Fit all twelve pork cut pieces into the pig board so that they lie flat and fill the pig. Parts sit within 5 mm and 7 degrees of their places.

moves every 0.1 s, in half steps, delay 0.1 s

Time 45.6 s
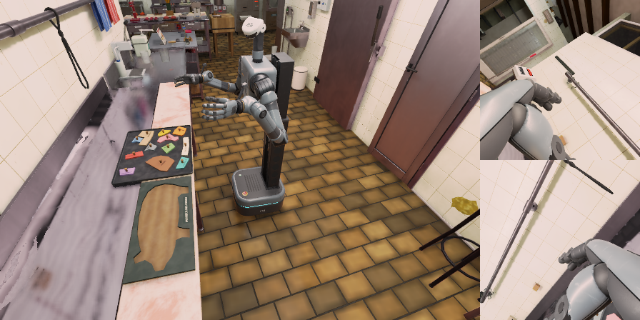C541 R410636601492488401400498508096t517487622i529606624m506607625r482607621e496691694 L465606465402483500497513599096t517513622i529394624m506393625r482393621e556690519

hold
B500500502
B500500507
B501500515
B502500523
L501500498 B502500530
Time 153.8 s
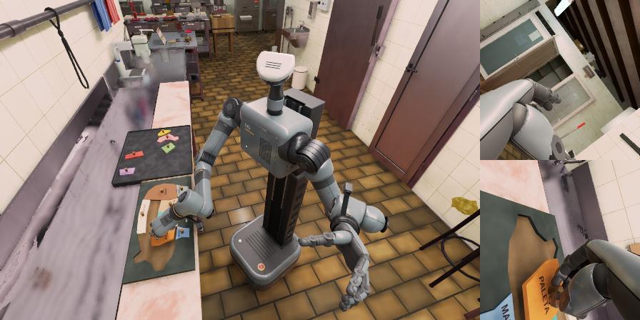C541 R420701372465588533425495434006t517536624i525559624m506558625r486543557e455681460 L541606299412483456454513588096t517513622i529394623m506393625r482393621e600690387

hold
hold
hold
R499500502
R497504501506500494500
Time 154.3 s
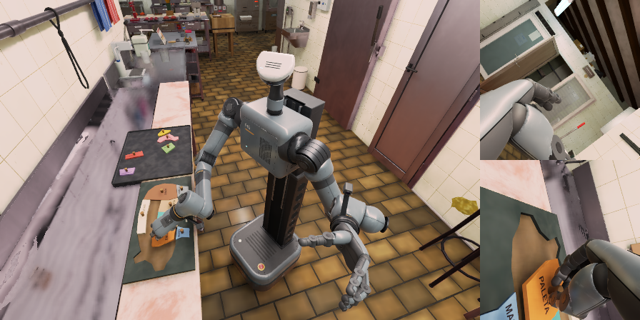C541 R420702372465588533425495434006t517536624i525559624m506558625r486543557e456682461 L541606298412483456454513588096t517513622i529394623m506393625r482393621e600690387

R498506499511500488500
R499508497508500490500
R500510500
R500510500
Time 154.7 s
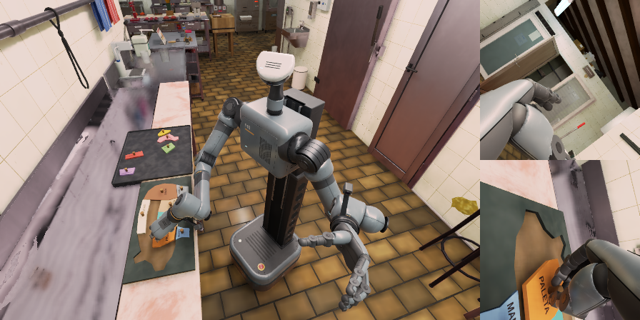C541 R420704372470588537425503434006t517536624i525559624m506558625r486543557e456681458 L541606298412483456454513588096t517513622i529394623m506393625r482393621e600690387

R499510502
R500510500
R502510501
R504506505
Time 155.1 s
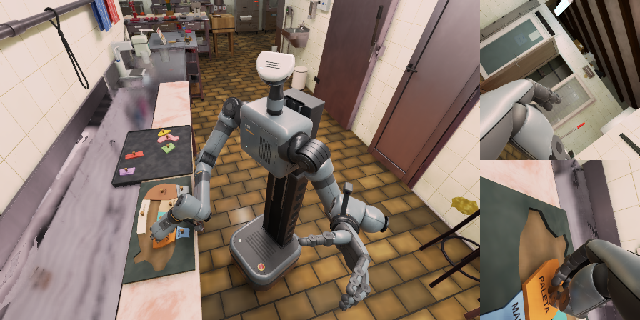C541 R420706372470588537425503434006t517536624i525559624m506558625r486543557e456681459 L541606299412483456454513588096t517513622i529394623m506393625r482393621e600690387

R505502507
R505498507
hold
hold
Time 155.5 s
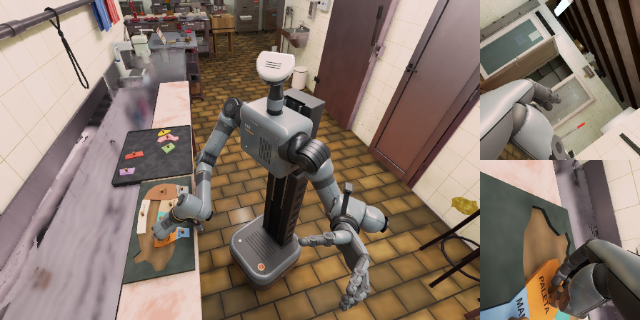C541 R421707374470588537425503434006t517536624i525559624m506558625r486543557e457682460 L541606299412483456454513588096t517513622i529394623m506393625r482393621e600690387

Ri500495499m500495498
R500500500500502500500t500505498i500498499m500498499
Rt500499500i500500499m500501500
R500498500t500499500i500501500
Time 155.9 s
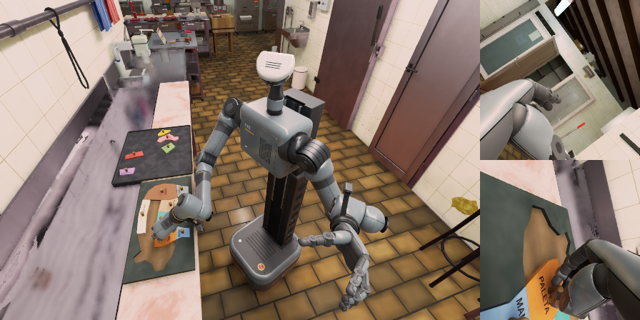C541 R421707374471588537425503434007t517535624i525559624m506558625r486543557e457682460 L541606298412483456454513588096t517513622i529394623m506393625r482393621e600690387

R500496500t500499500i500502500m500502500
R501496498t500498500i500502500m500502500
Rt500496500i500504500m500504500
R500498500t500495500i500505501m500505500r500498504
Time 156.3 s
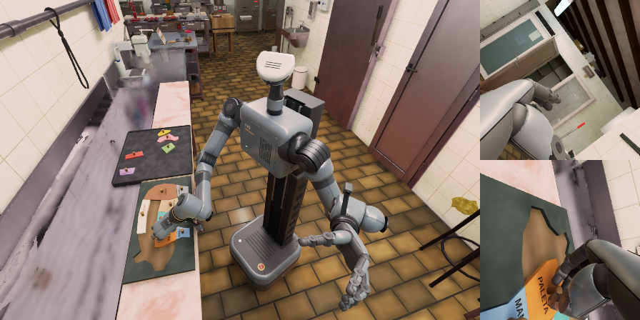C541 R421706373471588537425503434012t517533624i525562624m506561625r486543557e457682460 L541606298412483456454513588096t517513622i529394623m506393625r482393621e600690387

Ri500503501r500498506
Rr500498507
R500498500t500498500i500501500m500502500r500500506
R500486500t500497500i500502500m500502500r500500504
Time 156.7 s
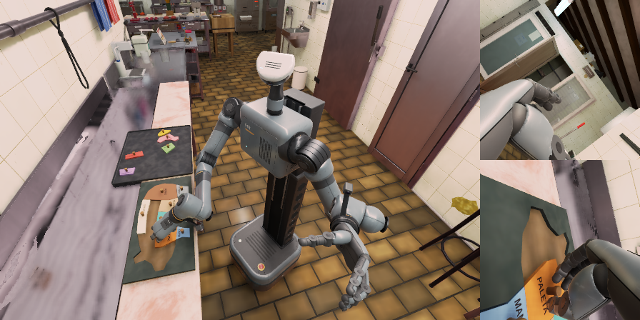C541 R421706373471588537425503434020t517528624i525565625m506565625r487540563e457682459 L541606299412483456454513588096t517513622i529394623m506393625r482393621e600690387

R499472502t500498500
R497454505
R491444516
R479444541500498500500e467490527
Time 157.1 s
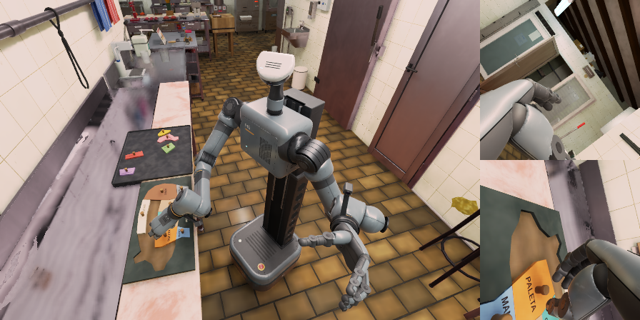C541 R420699374471588537425503434024t517526624i525567625m506567625r487540566e456681459 L541606298412483456454513588096t517513622i529394623m506393625r482393621e600690387

R465454567502494501500e460498555
R454466587502494501500e467508575
R451476596500494500500e476512585
R452480599499494502500
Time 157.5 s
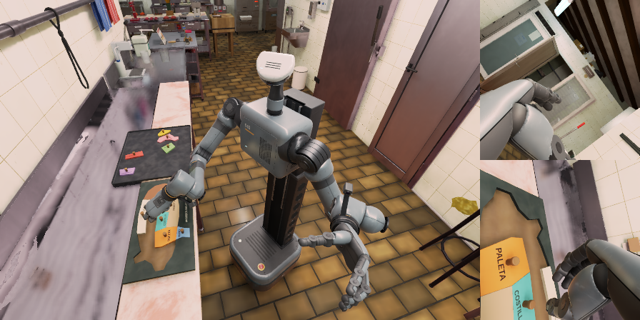C541 R412690389469588536427502431024t517526624i525567625m506567625r487540566e449681469 L541606299412483456454513588096t517513622i529394623m506393625r482393621e600690387

R452484599499494502500
R452488599499492502500
R452488602502492501500
R454490603502494501500
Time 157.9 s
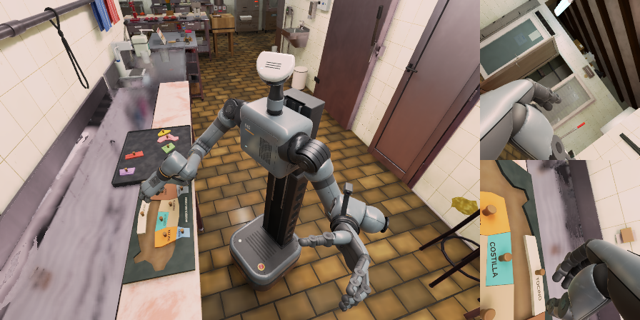C541 R402686410466588533431500427024t517526624i525567625m506567625r487540566e447683489 L541606298412483456454513588096t517513622i529394623m506393625r482393621e600690387

R455490601499494502500
R457492602499494502500
R459492603501494503500
R460494604502494501500
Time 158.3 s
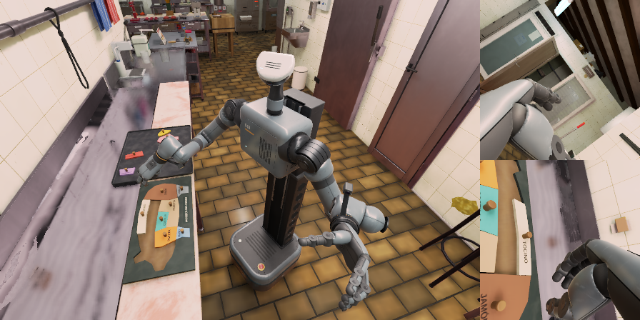C541 R392684432463588531435499424024t517526624i525567625m506567625r487540566e450682509 L541606299412483456454513588096t517513622i529394623m506393625r482393621e600690387

R462496605500496500500
R465496604499496502500
R467498605499494502500
R468498606499494502500
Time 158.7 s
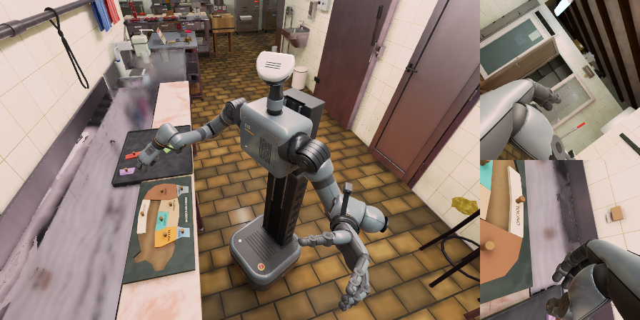C541 R384683455461588529438498421024t517526624i525567625m506567625r487540566e458680526 L541606299412483456454513588096t517513622i529394623m506393625r482393621e600690387

R472500608502494501500
R474500609502494501500
R476502608499494502500
R478504609499496502500
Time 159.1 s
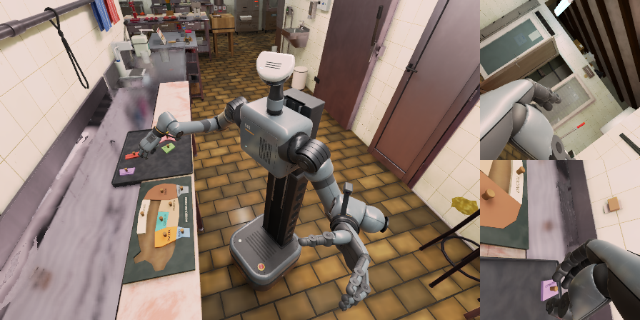C541 R378683478459587526442498418024t517526624i525567625m506567625r487540566e469677539 L541606299412483456454513588096t517513622i529394623m506393625r482393621e600690387

R480504610500496500500
R481506611500494500500
R484508610500494500500
R486508611501494503500
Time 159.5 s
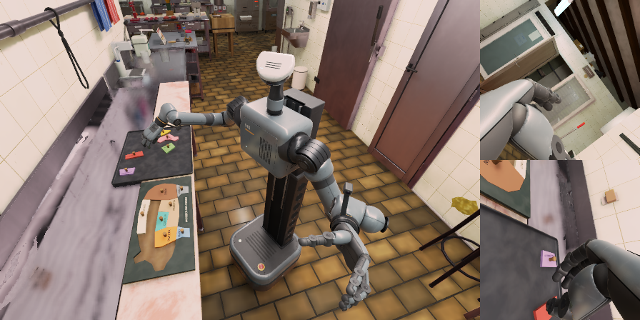C541 R374684501457587524446496416024t517526624i525567625m506567625r487540566e479674546 L541606299412483456454513588096t517513622i529394623m506393625r482393621e600690387

R487508610501494503500
R489510611500494500500
R489510611500494500500
R490512611500494500500
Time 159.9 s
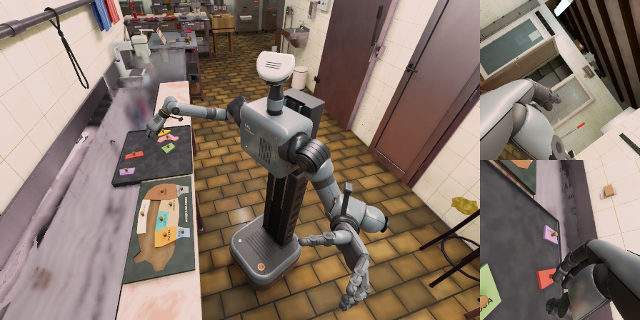C541 R371686525455587521450495413024t517526624i525567625m506567625r487540566e485671551 L541606299412483456454513588096t517513622i529394623m506393625r482393621e600690387

R492514612499494502500
R493516611499492502500
R492518608500492500500
R492522601500494500500
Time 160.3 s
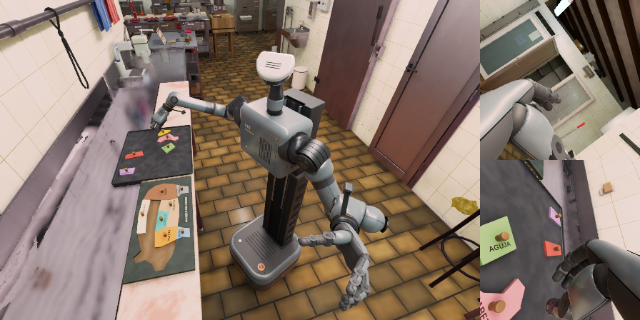C541 R370689549453587517455494411024t517526624i525567625m506567625r487540566e486668553 L541606299412483456454513588096t517513622i529394623m506393625r482393621e600690387

R492526587500494500500
R495530566
R498530549502498501500
R499530527
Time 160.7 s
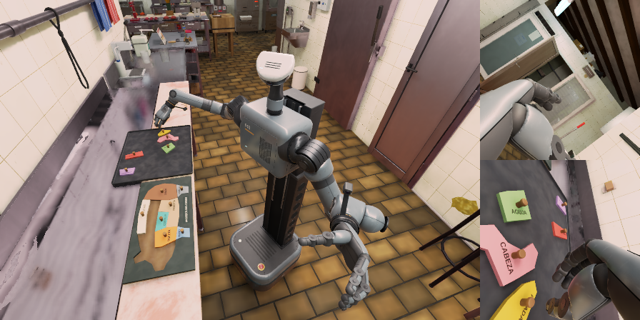C541 R368695566452587515458493409024t517526624i525567625m506567625r487540566e481665553 L541606299412483456454513588096t517513622i529394623m506393625r482393621e600690387

R500524512500498500500
R501514503
hold
hold
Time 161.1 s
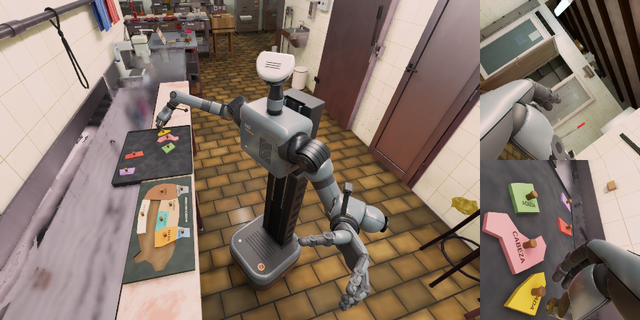C541 R368699568452587514460493409024t517526624i525567625m506567625r487540566e480666553 L541606299412483456454513588096t517513622i529394623m506393625r482393621e600690387

hold
R500510500
R500520500t500501500i500499500m500499500
R500528500
R500532500t500503500i500496500m500497500
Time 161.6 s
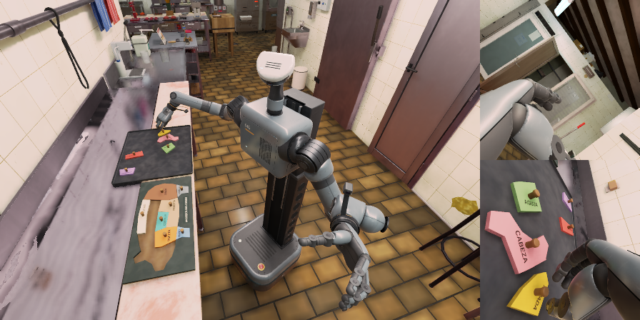C541 R368701568452587515460493409024t517526624i525567625m506567625r487540566e480667552 L541606299412483456454513588096t517513622i529394623m506393625r482393621e600690387

R500528500t500505500i499494500m500494500
R500518500t500505500i499494500
Rt500505500i499494500m500494500
Rt500505500i499494500m500494500
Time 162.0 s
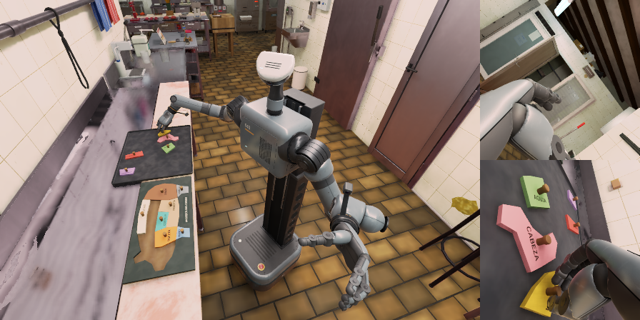C541 R368707568452587515460493409014t517531624i525562625m506562625r487540566e479668551 L541606299412483456454513588096t517513622i529394623m506393625r482393621e600690387

Rt500505500i499493500m500494500
Rt500502499i500497499m500499499
Rt501507498i500496498m500498498
Rt502512496i500495497m500496497r500500497
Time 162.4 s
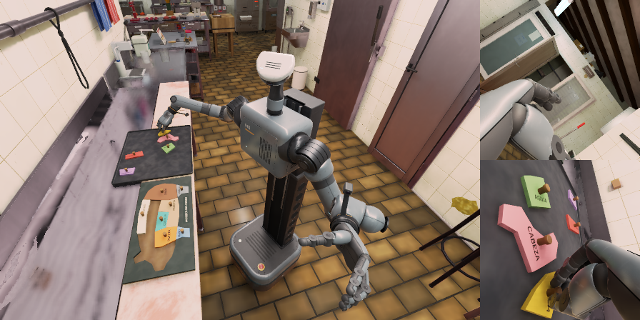C541 R368707568452587515459493409009t516532624i524557626m506558626r487540566e479668551 L541606299412483456454513588096t517513622i529394623m506393625r482393621e600690387

hold
Rt501509497i500496498r500500497
R501498498r500500497
R501486498t501508498
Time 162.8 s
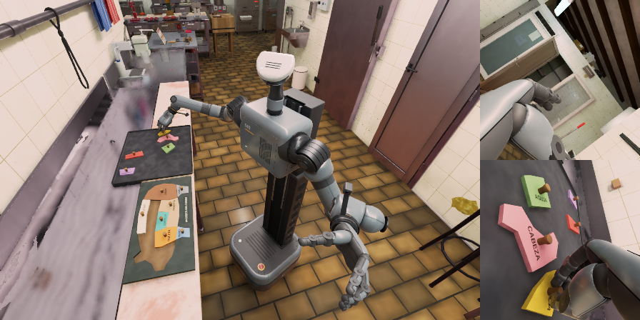C541 R368707568452587515459493409007t517534623i524557625m506558624r487540563e479668551 L541606299412483456454513588096t517513622i529394623m506393625r482393621e600690387

R500472500r500500497
R499452497
R500440491t501509497r500501497
R503440463500498500500i500495499
